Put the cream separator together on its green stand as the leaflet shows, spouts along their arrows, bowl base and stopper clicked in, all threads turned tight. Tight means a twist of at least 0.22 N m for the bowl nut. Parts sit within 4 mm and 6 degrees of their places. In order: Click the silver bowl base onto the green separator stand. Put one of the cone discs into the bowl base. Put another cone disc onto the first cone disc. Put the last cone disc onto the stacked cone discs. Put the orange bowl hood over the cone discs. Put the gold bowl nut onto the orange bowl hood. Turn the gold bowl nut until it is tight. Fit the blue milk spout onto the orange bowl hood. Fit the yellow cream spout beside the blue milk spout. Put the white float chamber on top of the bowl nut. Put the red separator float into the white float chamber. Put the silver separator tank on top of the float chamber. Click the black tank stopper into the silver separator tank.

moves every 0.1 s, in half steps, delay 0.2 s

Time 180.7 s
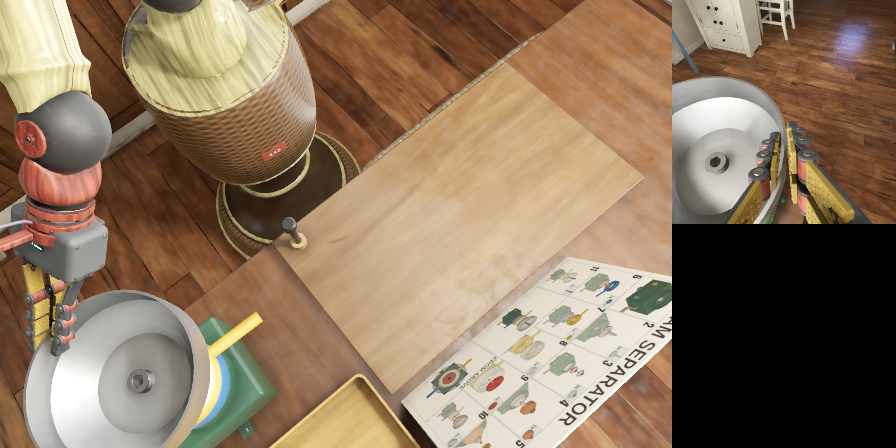C569 R397643265463568436413499549007e420539397

R507528498502500501500
R506526500
R506522502
R504518501
R504512499
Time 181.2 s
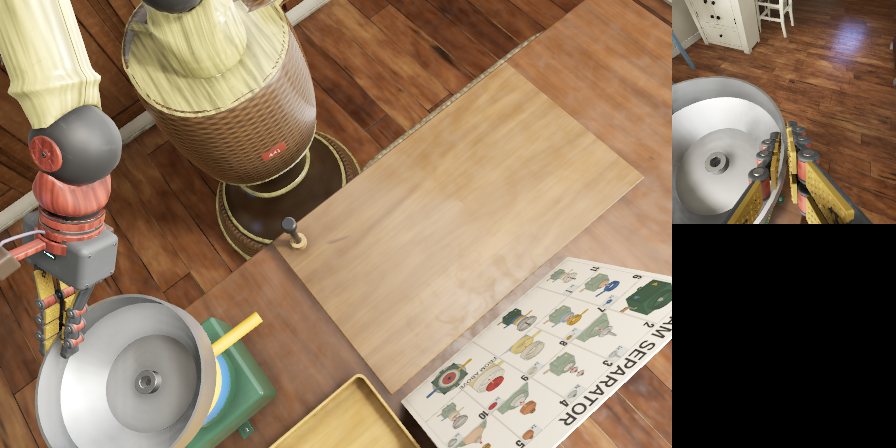C569 R397648264462568438413497549007e421540393

hold
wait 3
R504506499502500501523
hold
hold
hold
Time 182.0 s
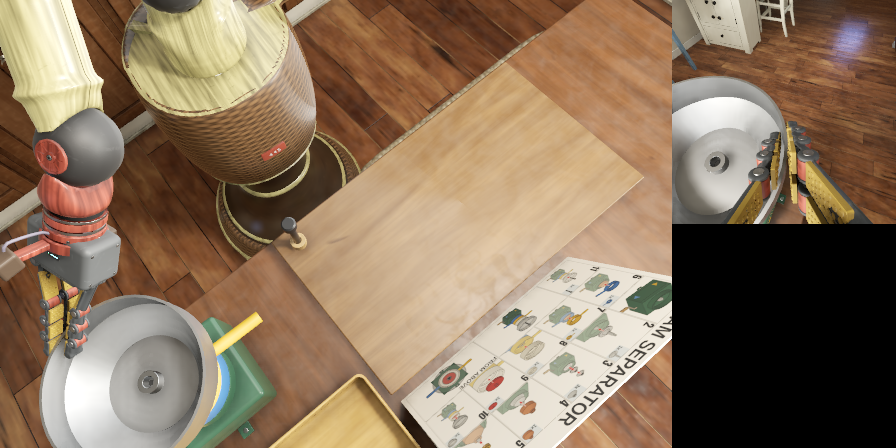C569 R397649264463568437413498549007e420540392

hold
hold
hold
hold
R504500499
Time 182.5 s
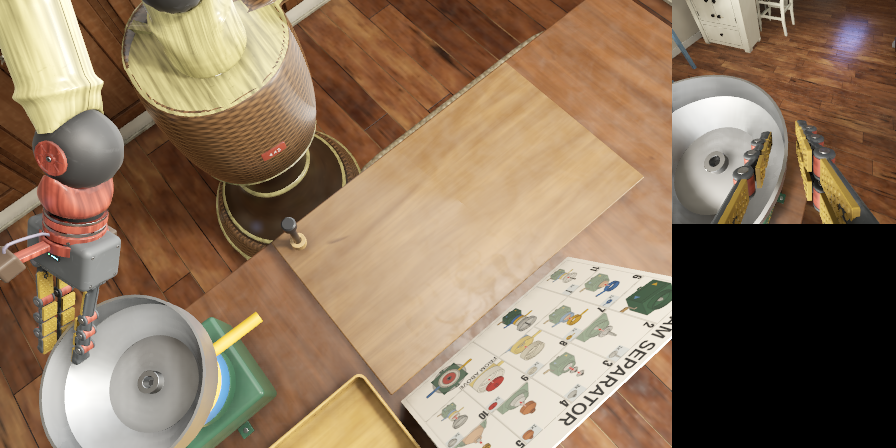C569 R397650264463569438413498549030e420540392

R504490499
R504478499
R504462499
R504454499
R504460499
R506474500
